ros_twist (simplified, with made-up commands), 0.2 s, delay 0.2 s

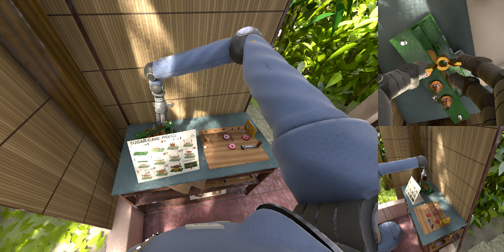R 815 10 243, 0 0 -100, -95 32 0, 34, tips 0 -29 176, 15 32 178, -15 22 178. Base. Head -13 46. Camera 138 -22 868, 68 -15 -72, -22 -98 0

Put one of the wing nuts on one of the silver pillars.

twist: {linear: {x: 0.005, y: 0.240, z: 0.046}, angular: {x: 0.00, y: 0.00, z: 0.00}}
gripper: {position: 0.017}
thumb: {thumb_x: 0.000, thumb_y: 0.000, thumb_z: 0.000}
index: {index_x: 0.000, index_y: 0.000, index_z: 0.000}
middle: {middle_x: 0.000, middle_y: -0.007, middle_z: -0.005}
cmd_vel: {linear: {x: 0.000, y: 0.000}, angular: {z: 0.00}}
head: {pan: 0.00, tilt: 0.00}
